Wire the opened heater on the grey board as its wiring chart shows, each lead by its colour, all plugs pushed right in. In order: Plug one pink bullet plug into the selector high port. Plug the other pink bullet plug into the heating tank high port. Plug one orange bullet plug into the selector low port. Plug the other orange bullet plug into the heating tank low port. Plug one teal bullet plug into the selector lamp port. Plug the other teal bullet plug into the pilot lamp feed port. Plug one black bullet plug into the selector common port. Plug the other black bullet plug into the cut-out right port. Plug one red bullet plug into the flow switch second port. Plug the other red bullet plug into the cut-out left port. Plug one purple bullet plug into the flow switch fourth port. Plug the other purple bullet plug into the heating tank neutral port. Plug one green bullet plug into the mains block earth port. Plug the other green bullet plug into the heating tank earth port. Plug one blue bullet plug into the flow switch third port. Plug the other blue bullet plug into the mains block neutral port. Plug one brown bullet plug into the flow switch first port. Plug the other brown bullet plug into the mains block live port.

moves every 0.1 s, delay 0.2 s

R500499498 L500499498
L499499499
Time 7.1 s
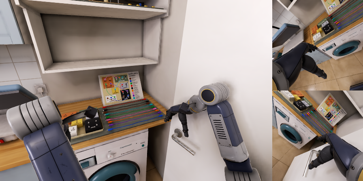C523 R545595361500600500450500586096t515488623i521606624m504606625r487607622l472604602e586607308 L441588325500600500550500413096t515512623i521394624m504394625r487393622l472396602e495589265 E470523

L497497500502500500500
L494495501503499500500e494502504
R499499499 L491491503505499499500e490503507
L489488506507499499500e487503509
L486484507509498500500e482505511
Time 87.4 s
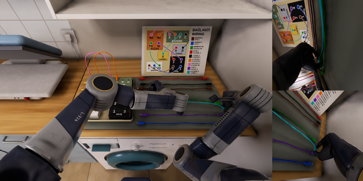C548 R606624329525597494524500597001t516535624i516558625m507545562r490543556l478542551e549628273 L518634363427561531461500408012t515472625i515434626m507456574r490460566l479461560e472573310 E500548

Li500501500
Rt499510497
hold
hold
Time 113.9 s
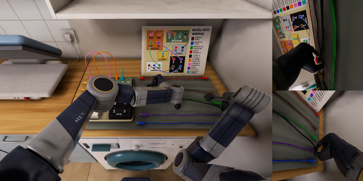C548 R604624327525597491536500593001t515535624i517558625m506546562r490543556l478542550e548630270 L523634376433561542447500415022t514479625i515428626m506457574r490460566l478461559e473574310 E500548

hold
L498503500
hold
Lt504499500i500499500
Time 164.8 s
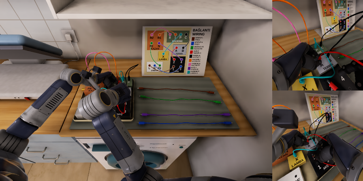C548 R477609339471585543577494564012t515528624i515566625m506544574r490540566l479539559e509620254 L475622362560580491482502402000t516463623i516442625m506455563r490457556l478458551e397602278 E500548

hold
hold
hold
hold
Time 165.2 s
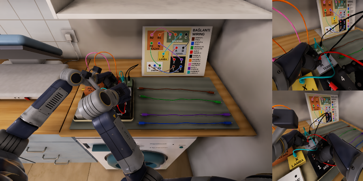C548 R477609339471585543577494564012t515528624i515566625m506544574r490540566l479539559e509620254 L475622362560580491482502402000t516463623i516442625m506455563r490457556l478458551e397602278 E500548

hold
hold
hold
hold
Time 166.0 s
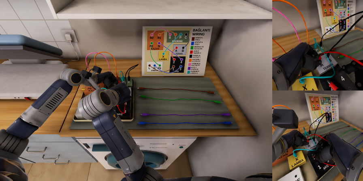C548 R477609339471585543577494564012t515528624i515566625m506544574r490540566l479539559e509620254 L475622362560580491482502402000t516463623i516442625m506455563r490457556l478458551e397602278 E500548

hold
hold
hold
hold
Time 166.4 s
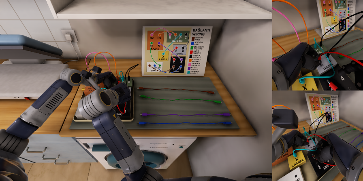C548 R477609339471585544577494564012t515528624i515566625m506544574r490540566l479539559e509620254 L475622362560580491482502402000t515462623i516442625m506455563r490457556l478458551e397602278 E500548

hold
Rt500503500i500498500
Rt500504500i500496500
Rt500504500
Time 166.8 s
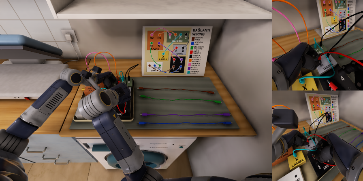C548 R477609340471585543577494564012t515528624i515566625m506544574r490540566l479539559e509620254 L475622362560580491482502402000t515462623i516442625m506455563r490457556l478458551e397602278 E500548

Rt500504500i500496500
Rt500503500i500496500
Rt500503500i500496500
Rt500504500i501495500
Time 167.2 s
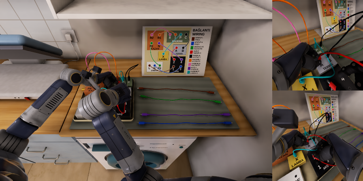C548 R477609340471585543577494564005t515532624i516561625m506544574r490540566l479539559e509620254 L475622362560580491482502402000t515462623i516442625m506455563r490457556l478458551e397602278 E500548

Ri501495500
Rt500504500i501495500
Rt499504500i500495500
Ri500495500
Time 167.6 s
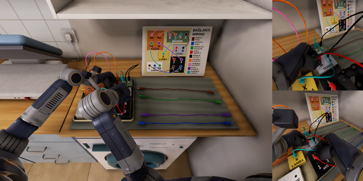C548 R477609340471585543577494564000t515536624i516556626m506544574r490540566l479539559e509620254 L475622362560580491482502402000t515462623i516442625m506455563r490457556l478458551e397602278 E500548

Rt500504500i501495499
Rt500504500i501494498
Rt501506500
Rt500507499
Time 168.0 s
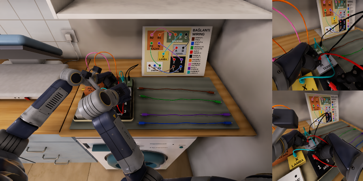C548 R477609340471585543577494564000t515539625i517550625m506544574r490540566l479539559e509620254 L475622362560580491482502402000t515462623i516442625m506455563r490457556l478458551e397602278 E500548

Rt500509499
R502499499t501507498i501496499
R504496499500499501500t501511496i501492497m500500498r500500498l500500499
R507493498501497501500t502515496i502489496m500500497r500500497l500500497
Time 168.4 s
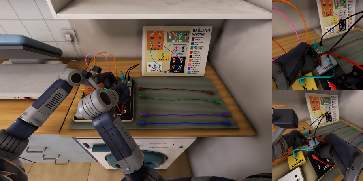C548 R477609340471585543577494564000t514539626i517549625m506544574r490540566l479539559e509620254 L475622362560580491482502402000t515462623i516442625m506455563r490457556l478458551e397602278 E500548

R511493497501496501500t502514496m500500497l501500497
R516494497500494501500m500500497r500500497 Lt501474488
R527497499500490502500t502513496m500500497r500500497l501501498
R539501500500487503500m500500497l500500498
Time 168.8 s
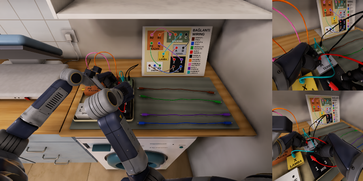C548 R481607339467584542574495568000t514541626i517550625m506544571r490540563l479539557e510621254 L475622362560580491482502402000t515462623i516442625m506455563r490457556l478458551e397602278 E500548

R546503501500485504500m500500497r500500497l500500498
R548504502500484504500m500500497r500500497l500500498
R549504503501484503500m500500497l500501498
R548504503501484503500m500500497r500501497l500501498
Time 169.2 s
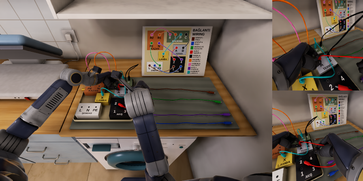C548 R497608339455583534558498581000t514541626i518550625m506544568r490540560l479539554e520627253 L475622362560580491482502402000t515462623i516442625m506455563r490457556l478458551e397602278 E500548

R547504503500484504500m500500497l500501498
R544504504501484504500m500501498
R535503503501487503500m500501498r500501499l500501499e505498513
R524502501501492502500e500497512
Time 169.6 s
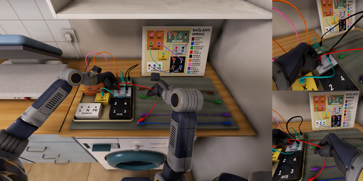C548 R515609340445580524539500592000t514541626i518550625m506544564r490541557l479541552e530631256 L475622362560580491482502402000t515462623i516442625m506455563r490457556l478458551e397602278 E500548

R512501500r499501499e500499507
R505500499500499500500r499501499e500499503
Rr499502499
hold
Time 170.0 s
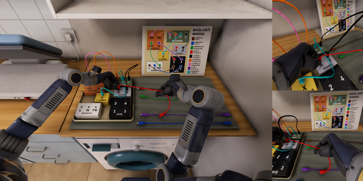C548 R526610341440578517527499596000t514541626i518550625m506545563r490542556l478541551e531630260 L475621362560580491482502402000t515462623i516442625m506455563r490457556l478458551e397602278 E500548

Rr500501500
R500500499
hold
hold
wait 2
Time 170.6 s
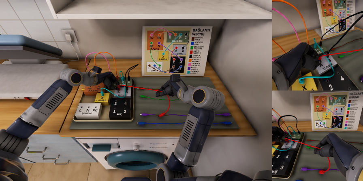C548 R527611341440578517526499597000t514541626i518550625m506545563r490543556l478542551e531630260 L475622362560580491482502402000t515462623i516442625m506455563r490457556l478458551e397602278 E500548

hold
Lt502474488
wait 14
R501499499499500499500
R504496499498500495500
R508492500497500490500
R511489500496500486500
R513488499496500485500
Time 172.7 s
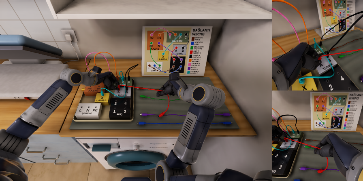C548 R528610341445582515526500597000t514541626i518550625m506545563r490543556l478542551e530629262 L475622362560580491482502402000t515462623i516442625m506455563r490457556l478458551e397602278 E500548

R514490499496499485500
R515494500496499484500
R516499500496500485500
R516503499496500486500
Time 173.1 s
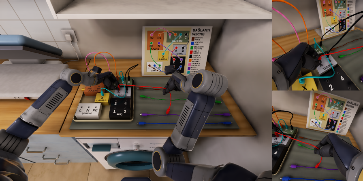C548 R535606341465593509525500597000t514541626i518550625m506545562r490543556l478542551e528624273 L475622362560580491482502402000t515462623i516442625m506455563r490457556l478458551e397602278 E500548

R516507499497500487500
R516509499497500489500
R516510499497500489500
R516510499498500489500
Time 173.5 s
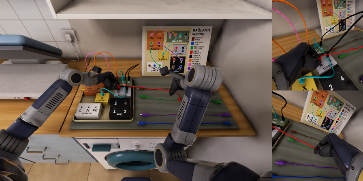C548 R542608341486599504525500597000t514541626i518550625m506545562r490543556l478542551e531623276 L475622362560580491482502402000t515462623i516442625m506455563r490457556l478458551e397602278 E500548

R517510499498501489500
R517510499497501489500
R516509499498500490500
R514508499498500492500
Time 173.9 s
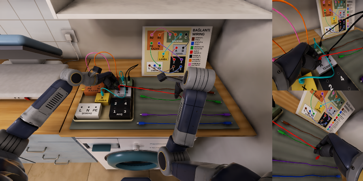C548 R549613341503600499525500597000t515541626i518550625m506545562r490543556l478542551e534625274 L475622362560580491482502402000t515462623i516442625m506455563r490457556l478458551e397602278 E500548

R509505498499500495500
hold
R502500499
hold
